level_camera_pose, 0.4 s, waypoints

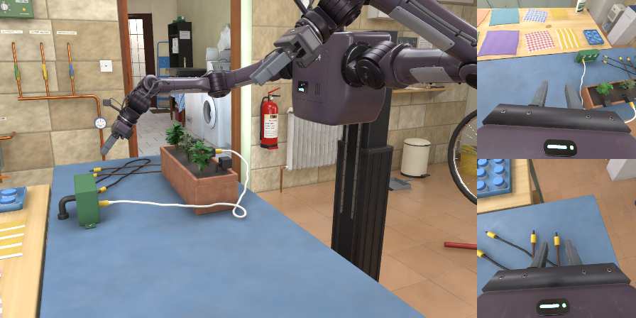R -476 322 1291, -59 78 -20, -32 0 95, 34. L 41 42 749, -75 65 -14, -18 0 98, 34. Base. Camera 1222, 0 27 96, 100 0 0
R381581573441578480468500595034 L510510437425565486482500598034 B500500500

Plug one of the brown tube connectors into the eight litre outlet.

R375596571440577479467500594034
